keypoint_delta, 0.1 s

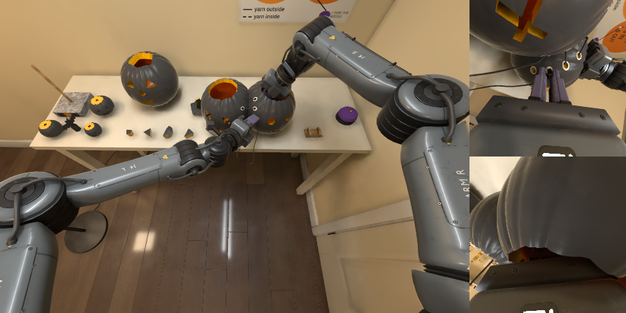R 90 518 495, -52 86 -3, 82 49 -30, 2. L 65 507 403, 56 31 77, 31 -94 16, 12. Base. Camera 633, 0 89 46, 100 0 0

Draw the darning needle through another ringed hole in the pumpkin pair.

R501499502511506503504501504 L500499499 B500500500
